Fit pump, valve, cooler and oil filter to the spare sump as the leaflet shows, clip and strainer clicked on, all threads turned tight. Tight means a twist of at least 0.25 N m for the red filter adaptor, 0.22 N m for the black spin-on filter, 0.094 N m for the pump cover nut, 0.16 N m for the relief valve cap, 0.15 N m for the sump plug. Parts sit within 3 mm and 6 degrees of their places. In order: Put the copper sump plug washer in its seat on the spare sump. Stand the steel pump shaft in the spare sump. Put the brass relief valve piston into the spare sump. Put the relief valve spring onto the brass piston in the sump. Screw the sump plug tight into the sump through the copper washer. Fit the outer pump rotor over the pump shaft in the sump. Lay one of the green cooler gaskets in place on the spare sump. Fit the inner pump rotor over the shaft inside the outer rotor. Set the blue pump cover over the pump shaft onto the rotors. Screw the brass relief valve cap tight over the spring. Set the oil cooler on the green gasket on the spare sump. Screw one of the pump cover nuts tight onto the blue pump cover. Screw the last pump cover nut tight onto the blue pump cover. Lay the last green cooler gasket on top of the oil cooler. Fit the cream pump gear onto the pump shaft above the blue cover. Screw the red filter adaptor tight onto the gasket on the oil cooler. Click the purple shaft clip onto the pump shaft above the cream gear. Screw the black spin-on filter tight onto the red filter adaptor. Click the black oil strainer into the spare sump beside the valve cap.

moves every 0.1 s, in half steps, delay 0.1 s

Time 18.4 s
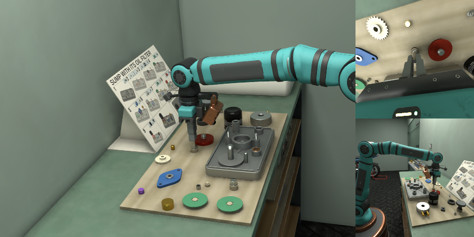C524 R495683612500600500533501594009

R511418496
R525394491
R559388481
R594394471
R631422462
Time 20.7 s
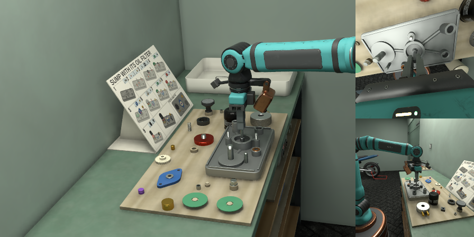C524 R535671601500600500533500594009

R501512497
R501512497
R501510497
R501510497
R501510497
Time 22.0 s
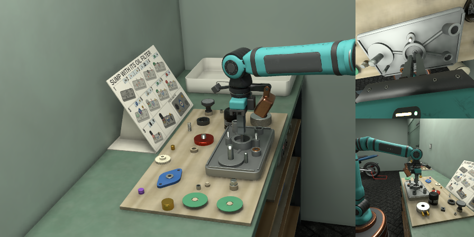C524 R535675601499600499533501594009

hold
R501500497
R501498497
R501486497
R501466497
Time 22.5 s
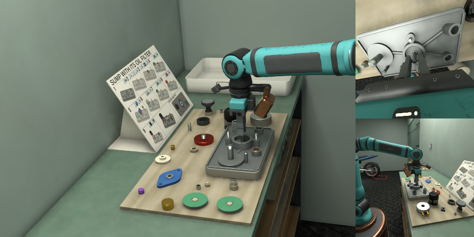C524 R535676601499600499533501594019

R484448503500494500500
R453442512502486499500
R414452526500474500500
R375470536500460500500
R350484543500448500510
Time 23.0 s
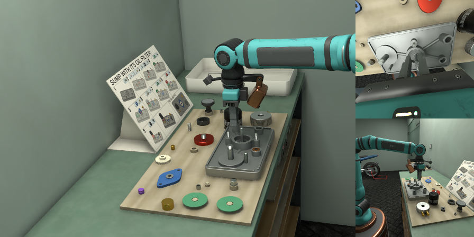C524 R527667603500600500526501597019

R337494548500440500500
R332502549502434500500
R331512549502434502500
R342528544502436502500
R359548538500444502500
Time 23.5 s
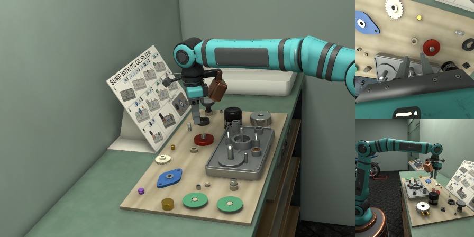C524 R496667613500600500485500599029

R388566530500454502500
R422576520499464502500
R454574512502474501500
R479562505502484501500
R493544501
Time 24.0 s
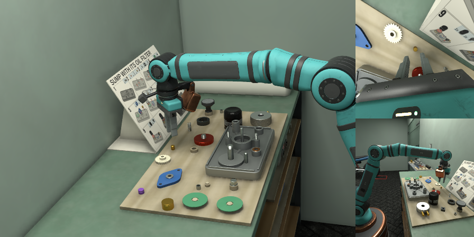C524 R478679618500600499460501592029

R498524499
hold
hold
hold
hold
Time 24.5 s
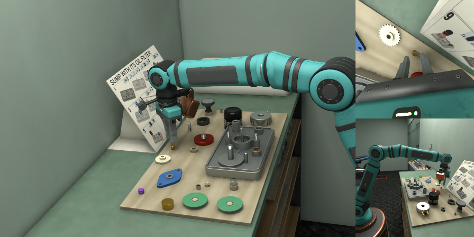C524 R477685618500600500457500590029

R504510497
R504522497
R504532497
R501532498
R501526498
R501518498
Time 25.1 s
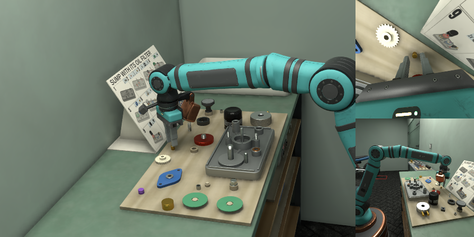C524 R477688618500600500457500590029

hold
R502502496500500500472
hold
hold
hold
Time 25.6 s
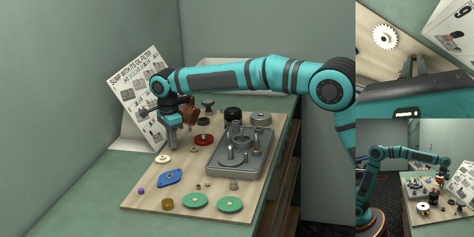C524 R477692618500600500457500590012

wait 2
R503480499
R507460499
R523434502
R544418506
R577416510
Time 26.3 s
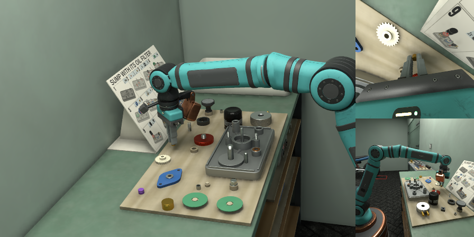C524 R478688618500600500457500590012

R607420513
R632436516
R648448520
R653464522
R653476522
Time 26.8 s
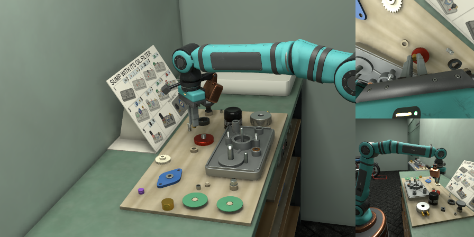C524 R500673622500600500457500590012

R643484520
R629490518
R611494513
R592498511
R567502508
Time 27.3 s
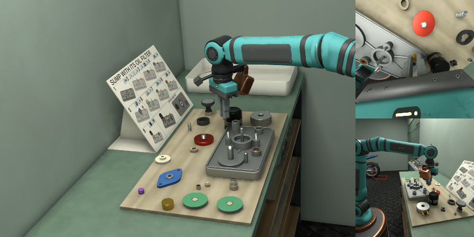C524 R526671626500600500457500590012

R545508504
R523508502
R512506499
hold
hold
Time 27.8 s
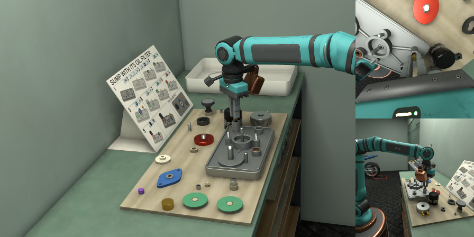C524 R533673627500600500457500590012

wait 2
R501500498
R503502499
R503506499
R504508497
R502510496
R502512496
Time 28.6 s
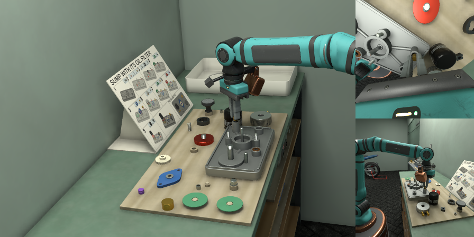C524 R533674627500600500457500590012

R501512498
R501512498
hold
hold
hold
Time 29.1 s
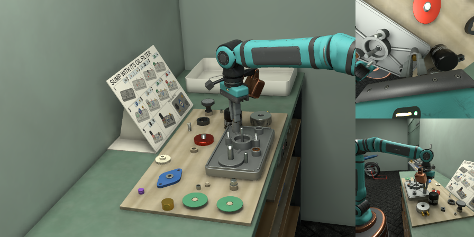C524 R533676627500600500457500590012

hold
R501498498
hold
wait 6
R501496498500500500510
hold
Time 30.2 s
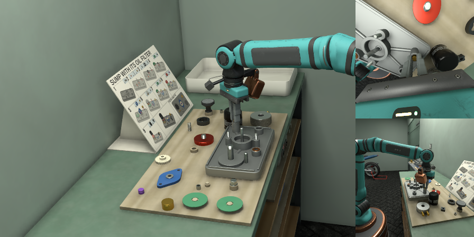C524 R533676627500600500457500590012

hold
R501488498
R497472501
R478464514
R450464531
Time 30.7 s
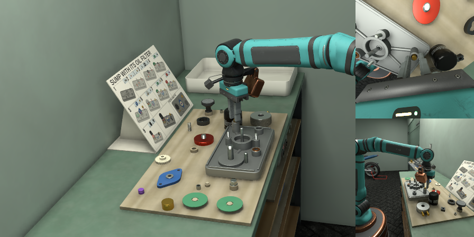C524 R533674627500600500457500590022

R415474552
R389486569500500500505
R373494579
R367498583
R371504580
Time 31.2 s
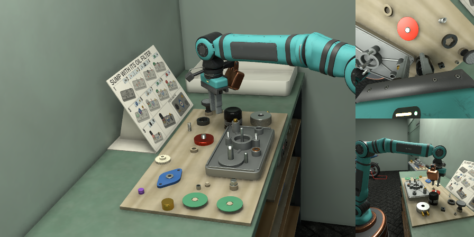C524 R515670639501600500457501590027

R381512574
R403526560
R429542546
R456548528
R478546514
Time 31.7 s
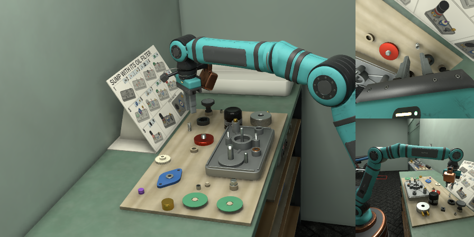C524 R495675651501600500457501590027

R491532505
R498518499
hold
hold
hold
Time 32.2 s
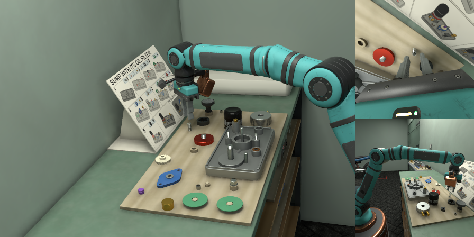C524 R493681653500600500457500590027

hold
R502510496
R500524496
R500534496
R500534496
R502526496
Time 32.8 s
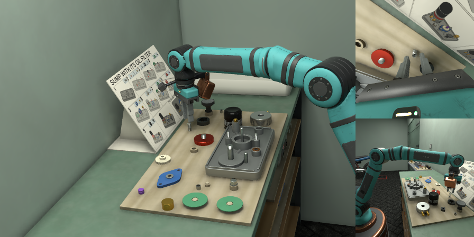C524 R492684653500600500457500590027

R502518496
hold
R501502498500500500473
hold
hold
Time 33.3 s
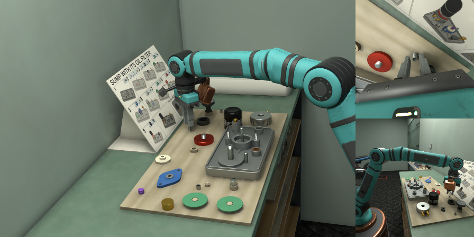C524 R492688652500600500457500590013

hold
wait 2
R502478496
R504454495
R517424488
R535406479
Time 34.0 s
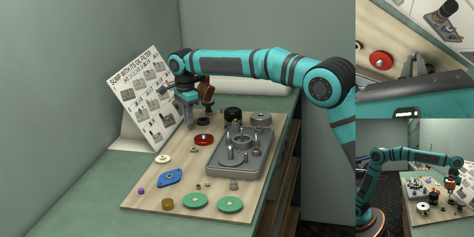C524 R493685652500600500457501590012

R566402459
R596408439
R621426423
R634446414
R632466414
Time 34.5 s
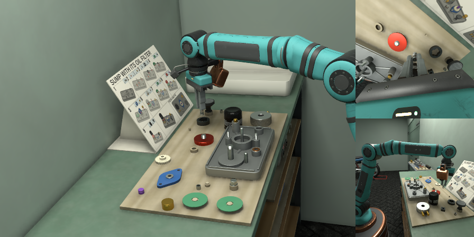C524 R507668643500600500457500590012

R625480420
R606488431
R589494443
R565502458500500500500
R545508471
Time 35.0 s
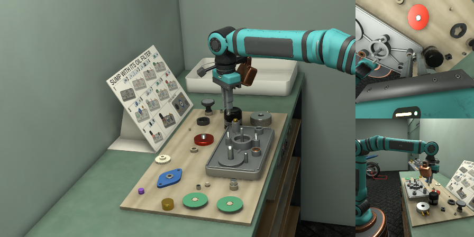C524 R529665630500600500457500590012

R526508483
R513506491
hold
R502500496
hold
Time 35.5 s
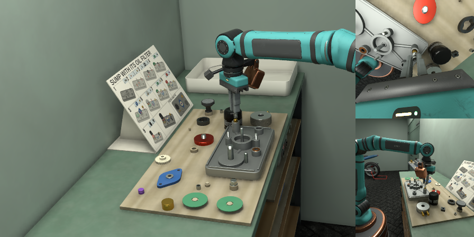C524 R533667627500600500457500590012

hold
R501498498499500502500
R501500498498500504500
R501504498497500505500
R502508496
R502510496
R502512496
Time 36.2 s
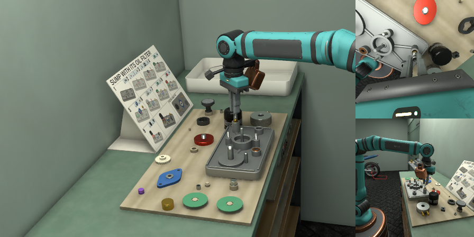C524 R533668627498600499457500590012

R501512498
R501518498
R501518498
R501520498
R501518498
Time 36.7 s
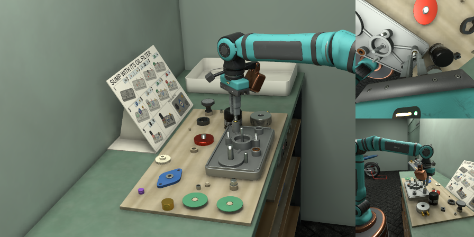C524 R533670627498600499457500590012

R501518498
R501518498
R501518498
R501518498
R501518498
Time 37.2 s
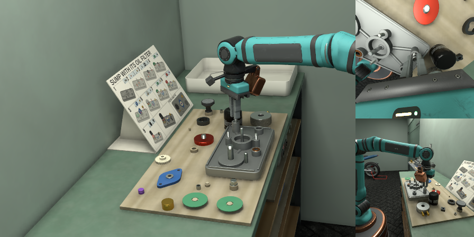C524 R533673627498600498457500590012

R501518498
R501518498
R501516498
hold
hold
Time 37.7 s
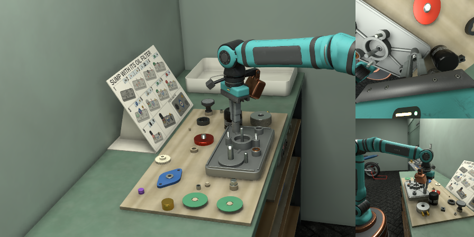C524 R533676627498600498457500590012

hold
R501498498
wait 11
R501498498500500500510
R501498498500500500509
hold
R502496496
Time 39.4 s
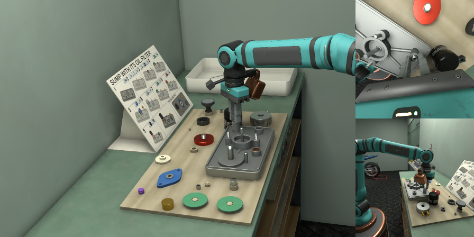C524 R533677627498600498457501590021

R502494496
R502482496500496500500
R502464492500490500500
R499446471500474500500
R495434442500454500500
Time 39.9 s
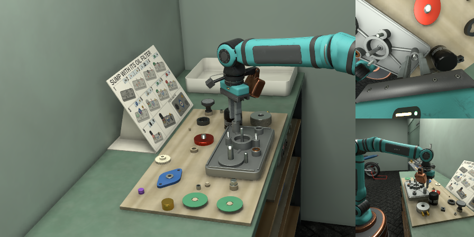C524 R533675627498600498456501590021

R489442401500428500500
R483458367501404498510
R482476348503386500500
R480490340503374500500
R482494344501368502500
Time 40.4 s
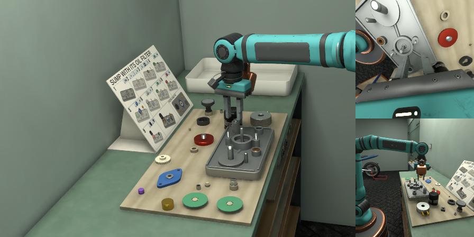C524 R530665606500600498415501553031

R481498348500366500500
R482498349500366500500
R481500349500366500500
R480504344500366502500
R482510343500368502500
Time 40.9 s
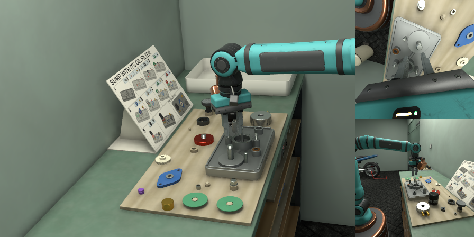C524 R526665577501600500406501467031

R481528353499380502500
R485546371499396502500
R488564403499420501500
R492570435498440501500
R496564463498460501500
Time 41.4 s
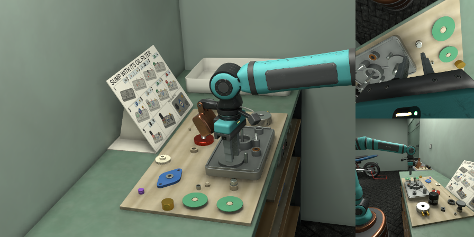C524 R523673552501600501451501413031

R500554482498476501500
R501534493
hold
hold
hold
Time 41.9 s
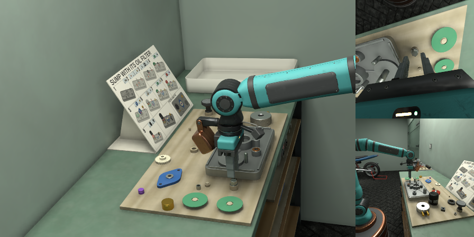C524 R522681549500600500464500407031

hold
R502514499500496500500
R502530499
R502540499500494500500
R502540499
R502530499501498502500
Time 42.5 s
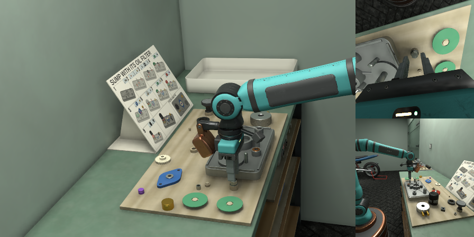C524 R522685549500600500466500406031

R502520499
R502510499
R502504499500500500469
R502500499
hold
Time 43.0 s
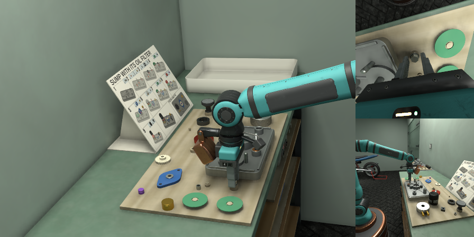C524 R522689549500600500466500406031

hold
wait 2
R502478499
R502458499500492500500
R503432503500470500500
R508416510500440500500
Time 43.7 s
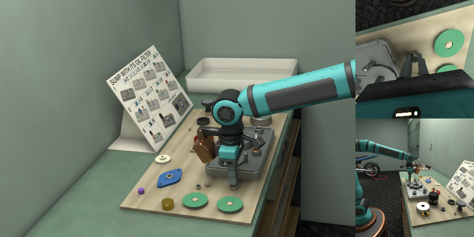C524 R522687549500600500467500406016

R515410522500410500500
R524414534500390500500
R533428547500376500500
R539446556500370500500
R541464562500368500500
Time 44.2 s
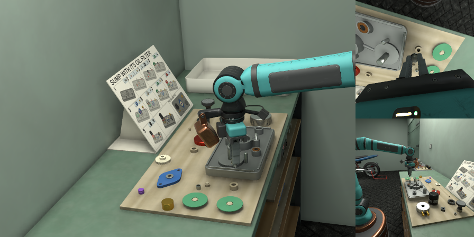C524 R525672553500600500522500402016

R544478566500366500500
R544486569500366500500
R545492569500366500500
R546496571502366499500
R548498572502370499500
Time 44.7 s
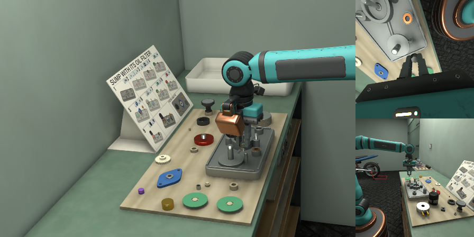C524 R533667566500600499589500455016

R548502571502378499500
R546510567502388500500
R539522558502404500500
R532534545502420500500
R520540528500444500500
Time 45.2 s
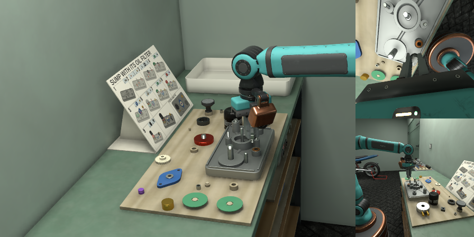C524 R541669579500600500595500532016

R513538515500464500500
R506528506
hold
hold
hold
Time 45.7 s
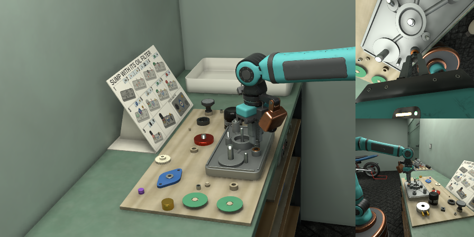C524 R544676583500600500583500556016

hold
R501498498
R500500500
R500502500
R500506500
R503508499
R503510499
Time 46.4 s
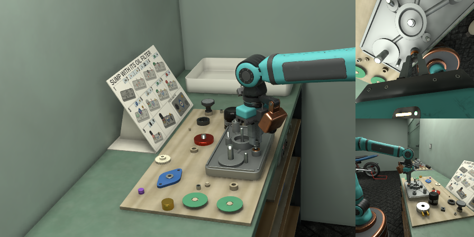C524 R544676583500600500583500556016

R503510499
R501512498
R501510498
R501508498
hold
